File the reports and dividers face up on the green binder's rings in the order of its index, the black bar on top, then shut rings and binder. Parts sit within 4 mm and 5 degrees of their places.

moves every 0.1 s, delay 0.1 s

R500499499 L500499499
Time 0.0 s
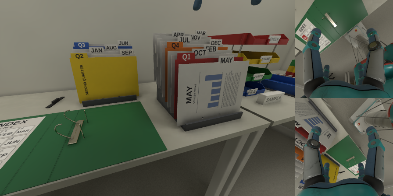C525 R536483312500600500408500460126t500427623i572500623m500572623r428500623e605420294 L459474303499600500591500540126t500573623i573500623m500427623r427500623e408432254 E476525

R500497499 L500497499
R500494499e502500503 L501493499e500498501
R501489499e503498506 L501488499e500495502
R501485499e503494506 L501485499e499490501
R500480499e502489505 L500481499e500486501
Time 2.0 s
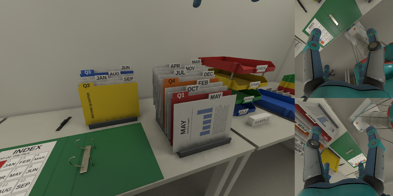C525 R536482312500600501408501460126t500427623i572500623m500572623r428500623e606430299 L459473304499600500591500541126t500573623i573500623m500427623r427500623e410438255 E476525

R501479499e501484502 L500479499e500482500
R501480499e501484502 L500479499e500482500
R500479499e501484503 L500479499e500482501
R500479499e500484503 L501479499e500482501
R500480499e500484503 L501480499e500482501
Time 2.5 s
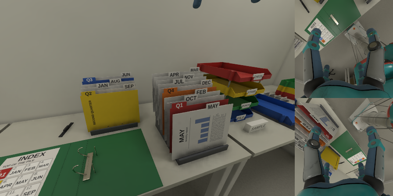C525 R536482312501600501408501460126t500427623i572500623m500572623r428500623e606432301 L459473304499600500591500541126t500573623i573500623m500427623r427500623e410438255 E476525

R500479499e501484503 L500480499e500482501
R500478499e501485503 L500478499e500481501
R500479499e501485503 L500478499e500482501
R500478499e501486503 L501478500e500482501
R501480499e501487504 L501480500e499483501
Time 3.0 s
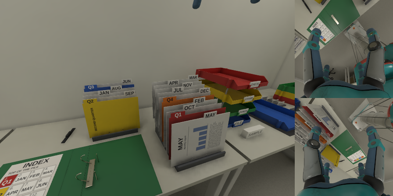C525 R536482312501600501408501460126t500427623i572500623m500572623r428500623e606434303 L459473304499600500591501541126t500573623i573500623m500427623r427500623e410439255 E476525

R501484499e501488505 L500484499e498484501
R500489499e501492504 L500489499e497489501
R500493499e500498504 L500493499e498495501
Re501503503
hold
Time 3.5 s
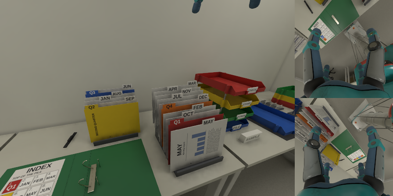C525 R536484312501600501408501460126t500427623i572500623m500572623r428500623e606438305 L459475304499600500591501541126t500573623i573500623m500427623r427500623e409441256 E476525

hold
R500498499
hold
B502500504
B507500516
B514501534
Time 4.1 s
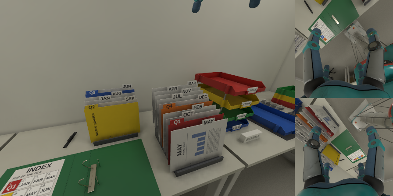C525 R536484312501600501408501460126t500427623i572500623m500572623r428500623e605438307 L459475304499600500591501541126t500573623i573500623m500427623r427500623e408441256 E476525

R498499501 L498500501 B520501551
R496499502499499500500 L496500502 B525502561
L497500501 B527503566
R500499500 B527505562
B525507547
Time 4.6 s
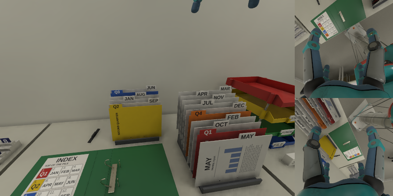C525 R535484312500600500409500459126t500427623i572500623m500572623r428500623e606438305 L459475304499600500591501541126t500573623i573500623m500427623r427500623e409441256 E476525

B521509526
B514511508
R504498497 L504497498 B507512494
R505497494501501501500 B511512490
B525512496
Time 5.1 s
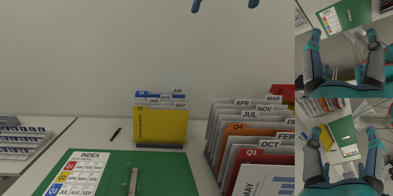C525 R536484312501600499409501459126t500427623i572500623m500572623r428500623e607438304 L459476304500600500591500541126t500573623i573500623m500427623r427500623e410441255 E476525

B539511487
B548509476
B549508473
B542507472
R504496491 B528507472
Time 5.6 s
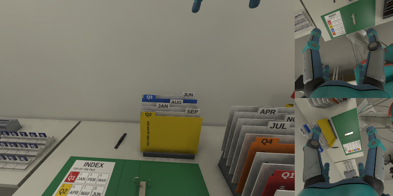C525 R536484312500600500408500460126t500427623i572500623m500572623r428500623e607438303 L459476304500600499591501541126t500573623i573500623m500427623r427500623e410441254 E476525

hold
hold
hold
hold
hold
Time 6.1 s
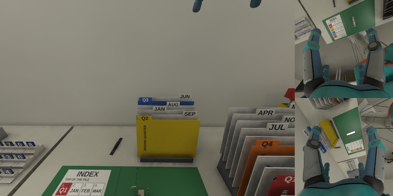C525 R536484312500600501408500460126t500427623i572500623m500572623r428500623e606438305 L459475304499600500591501541126t500573623i573500623m500427623r427500623e409441256 E476525

R499499500
hold
hold
hold
hold
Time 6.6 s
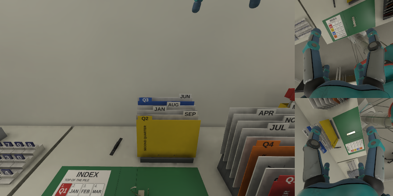C525 R536484312500600500408500460126t500427623i572500623m500572623r428500623e606438305 L459475304499600500591501541126t500573623i573500623m500427623r427500623e409441256 E476525

B500500500 E497506
E484527
E465557
E449583
E444592
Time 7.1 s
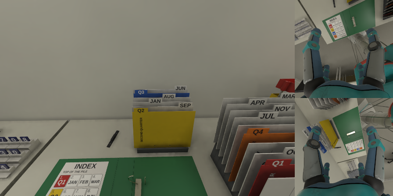C533 R528481315500600500412500452126t500427623i572500623m500572623r428500623e600435314 L453472301499600500588501548126t500573623i573500623m500427623r427500623e407438249 E471533

E452578
E470549
hold
hold
L500499499
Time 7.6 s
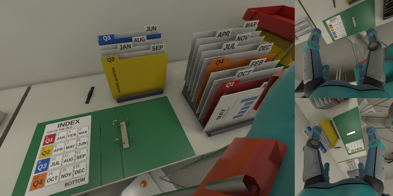C551 R511474322500600500423500437126t500427623i572500623m500572623r428500623e582429334 L440465293499600500577501564126t500573623i573500623m500427623r427500623e405432233 E460551

hold
R500499499
hold
R502499500t500506500i494500500m500494500r506500500 L501499499
R506502502499501501500t500512500i488500500m500488500r512500500 L500503499502499498500
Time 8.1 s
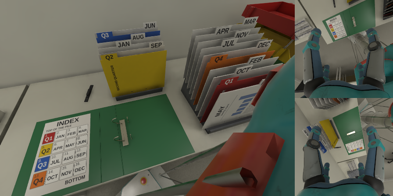C552 R511474322500600500423500436126t500428623i572500623m500572623r428500623e581429334 L439465292499600500577501564126t500573623i573500623m500427623r427500623e405431232 E460552

R513507505498503501500 L498509498504499496500
R522513509497505502500t500510499i490500499m500490499r510500499 L496515497507498494500
R531518512496507502500t500506500i490500500m500490500r510500500 L495522497510497492500
R538522515494509502500t500506500i489500500m500489500r511500500 L494527496512497490500
R542525518494511503500t500505500i488500500m500488500r512500500 L492531496513497488500
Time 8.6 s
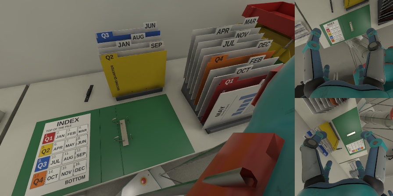C552 R522481326497600495418494443100t500443623i556500623m500556623r444500623e598435330 L438474292510599512574484566126t500573623i573500623m500427623r427500623e393440225 E460552

R544526518494511503500t500506500i489500500m500489500r511500500 L492532496514497488500
R544526518494511502500t500507500i489500500m500489500r511500500 L493532496514497488500
R544526518494512502500t500508500i488500500m500488500r512500500 L493532496514497487500
R545526518494513502500t500508500i488500500m500488500r512500500 L492533496514496487500
R544525518494512502500t500508500i488500500m500488500r512500500 L492532496514496488500
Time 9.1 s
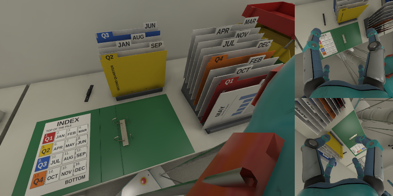C552 R543495335490598485409485462077t500451623i542500623m500542623r458500623e615441317 L434490291528589536564455562126t500573623i573500623m500427623r427500623e382456212 E460552

R545526518494513502500t500510500i488500500m500488500r512500500 L492532496514496488500
R545525518494513501500t500512500i487500500m500487500r513500500e514504481 L492532497514497488500
R545525518494514501500t500512500i487500500m500487500r513500500e511504485 L492533497514497488500
R544524518494514501500t500512500i487500500m500487500r513500500e507502489 L491534497514496488500
R545524517495515501500t500513500i494500500m500494500r506500500e504501493 L492533497514496488500
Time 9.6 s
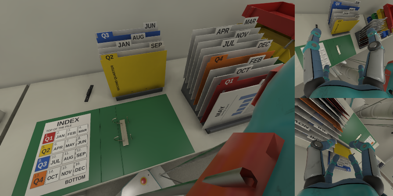C552 R569511345480595476403477490041t500468623i523500624m500523624r477500624e625443304 L429510290544566561545425549126t500573623i573500623m500427623r427500623e376481190 E460552

R546524517495515501500t500513499i494500499m500493499r506500499e503502496 L492534497514497487500
R546523517496515501500t500513499i495500499r505500499 L492533497514497487500
R547524516496516501500t500505498i489500496m500489496r511500496 L492534497514496488500
R547524515497516501500t500499500i499500500m500499500r501500500 L492532498514496489500
R547523513498516502500t500502499i496500498m500496498r504500498 L493528498512496490500
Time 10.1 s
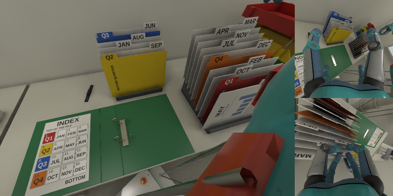C552 R594524354470592474405475521015t500484622i512500622m500512622r488500622e625444305 L425529289552537577523407529126t500573623i573500623m500427623r427500623e384506176 E460552

R548523512499516502500t500513494i484500490m500484490r516500490 L494524498510497492500
R546523511500516501500t500503501i501500501m500502501r499500501 L496517498507498495500
R540523508501514501500t500499501i502500501m500502501r498500501 L498510499505499497500
R531521505501512501500t500502499i493500497m500492497r507500497
R521518503502509501500t500498501i502500501m500502501r498500501
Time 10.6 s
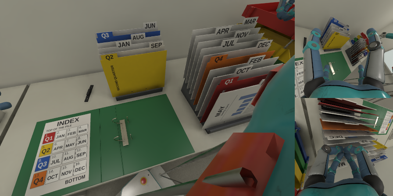C552 R618537359461590483416472546011t500486622i510500621m500510621r490500621e621447313 L423539288552519583510402516126t500573623i573500623m500427623r427500623e396522172 E460552

R511513501t500506497i492500496m500493496r508500496
R505508500501502500500t500497502i507500503m500506502r493500503
Rt500498502m500505502
R500500499
hold
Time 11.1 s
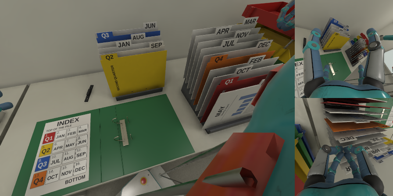C552 R622542360459590487419471551012t500487622i512500622m500512622r488500622e619448316 L423538288552519583510402516126t500573623i573500623m500427623r427500623e396522172 E460552

hold
hold
hold
R500497500 L500498499
hold
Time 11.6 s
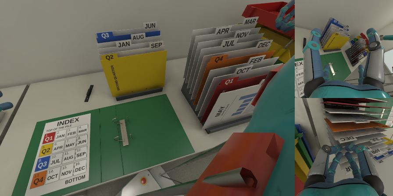C552 R622542360459590487419471551014t500486623i514500623m500514623r486500623e619448316 L423538288552519583510402516126t500573623i573500623m500427623r427500623e396522172 E460552

R500498499 L501498499
hold
hold
R499503498 L500499500
R497507497501500500500
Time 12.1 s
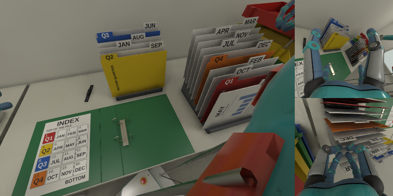C552 R622542360459590487419471551014t500486623i514500623m500514623r486500623e619448316 L423538288552519583510402516126t500573623i573500623m500427623r427500623e396522172 E460552

R495514495502500501500
R494519493503500502500
R495518492503500501500
R496516492502500501500
R497512493
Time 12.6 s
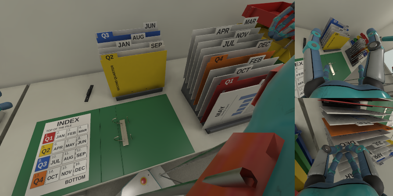C552 R619551357458590491420467550014t500486623i514500623m500514623r486500623e618450318 L423538288552519583510402516126t500573623i573500623m500427623r427500623e396522172 E460552

R499508494e502504500
R500505497501500500500
R501503497
hold
hold
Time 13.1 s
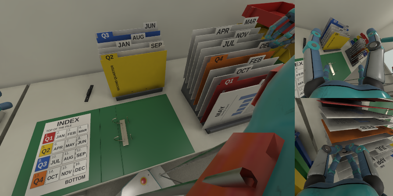C552 R618555355457590492420466549014t500486623i514500623m500514623r486500623e618451318 L423538288552519583511402516126t500573623i573500623m500427623r427500623e396522172 E460552

hold
Rt500505500i496500500m500496500r504500500
hold
Rt500505500i495500500m500495500r505500500
Rt500501500i495500500m500500499r505500500
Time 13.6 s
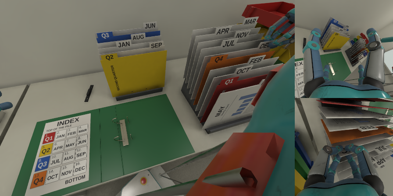C552 R618555355457590492420466549010t500489623i512500623m500512623r488500623e618451318 L423538288552519583510402516126t500573623i573500623m500427623r427500623e396522172 E460552

Ri495500500m500500499r505500500
Ri495500500r500500499
Rt500514492i484500489m500481490r517500489
Rt500525483i469500473m500466475r532500473
Rt500531474i462500457m500459460r540500458
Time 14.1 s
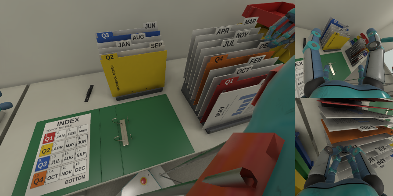C552 R618555355457590492420466549005t500492623i507500623m500510622r491500623e618451318 L423538288552519583510402516126t500573623i573500623m500427623r427500623e396522172 E460552

Rm500462461
R500499500t500528476m500463462r538500460
hold
Rt500527476m500463463
hold
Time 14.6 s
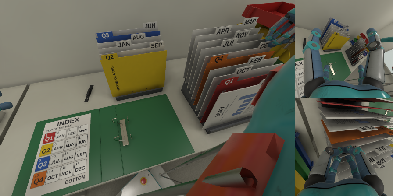C552 R618555355458590491419467549002t500493622i507500623m500508622r493500622e618452319 L423538288552519583510402516126t500573623i573500623m500427623r427500623e396522172 E460552

hold
R500496501
R500493501
R501488502500501501500
R500484502498501503500
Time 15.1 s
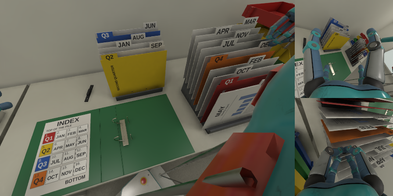C552 R618554355458590491419467549002t500493622i507500623m500508622r493500622e619451318 L423538288552519583510402516126t500573623i573500623m500427623r427500623e396522172 E460552

R499481503495501505500
R496480502493501506500t500526478i462500457
R489483499493501506500
R481486496494501506500
R474489493496501504500
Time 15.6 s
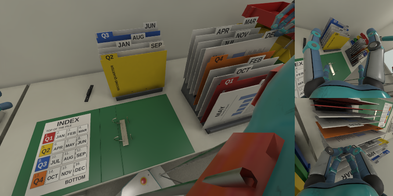C552 R616545356451585483423466554001t500494621i507500623m500508622r493500622e619450317 L423538288552519583510402516126t500573623i573500623m500427623r427500623e396522172 E460552

R467493490
R462495488
R458496487500500502500
R455496486
R452497486
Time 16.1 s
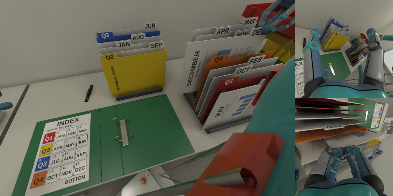C552 R595542350447583481424465555001t500494621i507500623m500508622r493500622e621444311 L423538288552519583510402516126t500573623i573500623m500427623r427500623e396522172 E460552

R450497485
R449497484
R449497484
R449498484499500501500
R449498484i462501455
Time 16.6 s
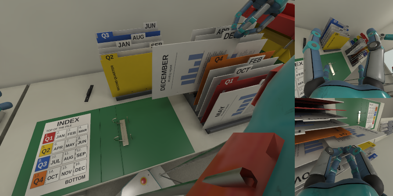C552 R567541342448583481424465555001t500494621i507500623m500508622r493500622e620444313 L423538288552519583510402516126t500573623i573500623m500427623r427500623e396522172 E460552

R449498483499501501500
R453499481498502502500
R459502477495504503500
R466505472493507504500
R472508468491510505500
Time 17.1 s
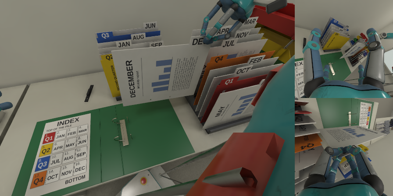C552 R542543332445581479427466560001t500494621i507500622m500508622r493500622e616449320 L423538288552519583510402516126t500573623i573500623m500427623r427500623e396522172 E460552

R477511465489512506500
R480514464488513506500
R483514468490511506500
R486512473492510506500t500525479r537501460
R487511476493509505500
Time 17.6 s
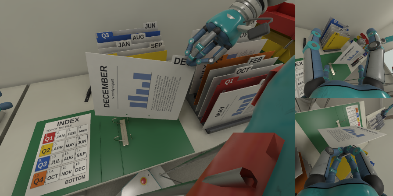C552 R530550315433571478445472579001t500494621i507500622m500508622r493500622e613459326 L423538288552519583510402516126t500573623i573500623m500427623r427500623e396522172 E460552

R488510477493509505500
R489509480493509506500
R490510481493509506500
R490512480492510506500i462501454m500463464r537501461
R490514478491512507500
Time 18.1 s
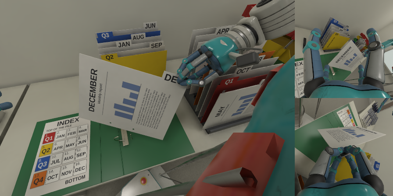C552 R524556305424563481460478589001t500494621i507500622m500508622r493500622e617474323 L423538288552519583510402516126t500573623i573500623m500427623r427500623e396522172 E460552

R492516478490514508500
R495516480490515508500
R498514482490514508500
R501514484490513508500
R504513486489513508500
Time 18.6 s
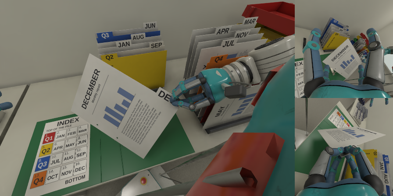C552 R519565293413548492487494599001t500494621i507500622m500508622r493500622e628502297 L423538288552519583510402516126t500573623i573500623m500427623r427500623e396522172 E460552

R507513488489514508500
R509513489489513508500t500525480i462501453r537501461e506518450
R511513490489512508500e503513456
R513513492489513508500e501511457
R514514492489512508500e499509460
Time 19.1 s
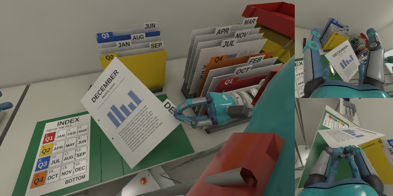C552 R524572287406535505511515598001t500493622i507500622m500508622r493500622e631511271 L423538288552519583511402516126t500573623i573500623m500427623r427500623e396522172 E460552

R515514493488512509500e497508465
R517515494488512509500e495508469
R518517494488511509500e494508473
R519517494489511509500
R518518494489511509500
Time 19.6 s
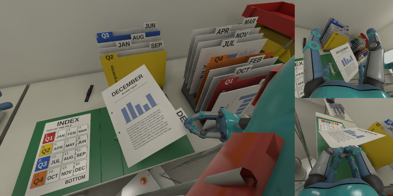C552 R532581284405523519527540588002t500493622i507500622m500508622r493500622e628515255 L423538288552519583510402516126t500573623i573500623m500427623r427500623e396522172 E460552

R518519495490510509500i462501452r537501460
R514519496492508507500
R510519497494505505500
R506516498496503504500
R503511500
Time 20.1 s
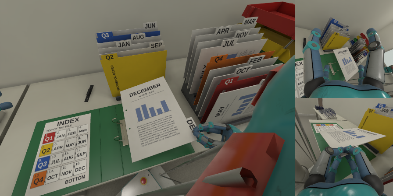C552 R540592283406516530534557575002t500493622i507500622m500508622r493500622e623521251 L423538288552519583510402516126t500573623i573500623m500427623r427500623e396522172 E460552

R501506500
R500503499
hold
hold
R499500500
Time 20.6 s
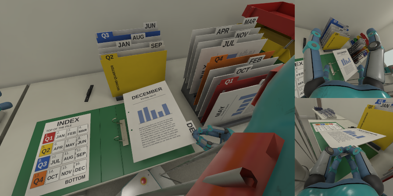C552 R540595283406516530534558575002t500493622i507500622m500508622r493500622e621522252 L423538288552519583511402516126t500573623i573500623m500427623r427500623e396522172 E460552

R499502500501500501500t500525480i461501451r537501460
R498504499501499502500
R498506498501499502500
R498507498501499502500
R497508499501499502500
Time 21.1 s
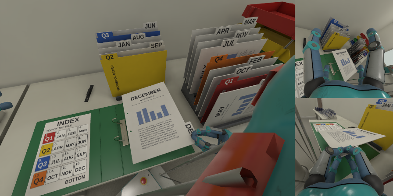C552 R540597282406514530532557575002t500493622i507500622m500508622r493500622e619525253 L423538288552519583510402516126t500573623i573500623m500427623r427500623e396522172 E460552

R498508499501499502500
R499508499
R499506499
R499506499
R500507500i461501450r537501460
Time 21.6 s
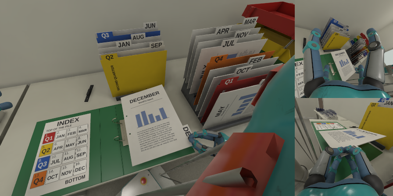C552 R539602282405513529531557576002t500493622i507500622m500508622r493500622e615529254 L423538288552519583510402516126t500573623i573500623m500427623r427500623e396522172 E460552

R500509500i461501450r537501460
R500513499t500525481i461501450m500464465r537501460
R500515499i461501450r537501461
R500517500i461501450r537501461
R500517500i461501450r537501461
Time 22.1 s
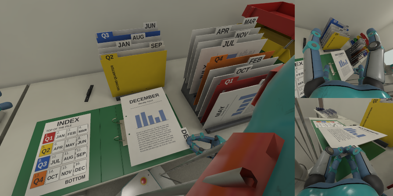C552 R539608282405512529530558576002t500493622i507500622m500508622r493500622e610533255 L423538288552519583511402516126t500573623i573500623m500427623r427500623e396522172 E460552

R500516499
R500513499i461501450r537501461
R500508500i461501450m500463464r538501461
Ri461501450r538501460
Ri461501449r538501460
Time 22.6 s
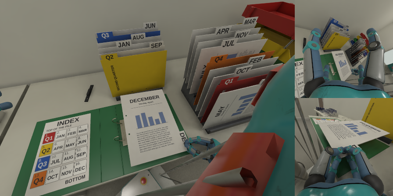C552 R539615282405510529529558576002t500493622i507500622m500509622r492500622e601539258 L423538288552519583510402516126t500573623i573500623m500427623r427500623e396522172 E460552

Ri461501449r538501459
R500499500i461501449r538501459
R501496500t500524481i461501449r538501459
R501491500500500497500i461501449r538501460
R500485501i461501449r538501460
